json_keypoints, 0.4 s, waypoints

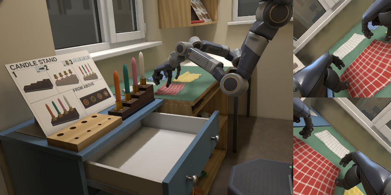R 607 -73 811, 16 2 -99, 98 12 16, 44, tips 15 17 125, 23 75 126, 6 76 125, -10 40 66, -21 39 59. L 590 115 813, 16 -3 -99, -97 19 -16, 45, tips 15 -16 124, 24 -76 126, 6 -76 125, -10 -40 66, -22 -39 59. Base. Camera 101 1282 1121, 43 -85 -29, -90 -43 -8
{"right": {"points": [587.1, -75.3, 929.5, 575.4, -76.7, 805.9, 637.8, -69.1, 816.4], "thumb": [15.0, 16.8, 124.6], "index": [23.4, 75.3, 125.7], "middle": [6.4, 75.6, 125.2], "ring": [-9.6, 40.1, 65.7], "little": [-21.4, 39.3, 59.1]}, "left": {"points": [570.7, 118.7, 931.0, 558.3, 121.4, 807.4, 621.1, 109.4, 817.8], "thumb": [15.0, -16.2, 124.4], "index": [24.0, -76.4, 125.7], "middle": [6.2, -75.7, 125.2], "ring": [-10.4, -40.0, 65.7], "little": [-21.6, -39.5, 59.3]}, "base": [0.0, 0.0, 0.000]}

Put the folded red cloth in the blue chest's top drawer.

{"right": {"points": [643.1, -73.0, 934.5, 609.8, -78.7, 815.6, 667.8, -68.7, 813.5], "thumb": [15.0, 18.7, 124.2], "index": [23.4, 73.9, 125.2], "middle": [6.4, 74.4, 125.7], "ring": [-9.7, 39.9, 65.5], "little": [-21.2, 39.3, 59.2]}, "left": {"points": [626.7, 129.4, 935.1, 593.4, 134.7, 816.2, 651.8, 126.3, 814.2], "thumb": [15.3, -19.2, 125.0], "index": [24.2, -74.5, 125.6], "middle": [6.2, -74.6, 125.7], "ring": [-9.5, -40.0, 65.7], "little": [-20.6, -39.5, 59.3]}}
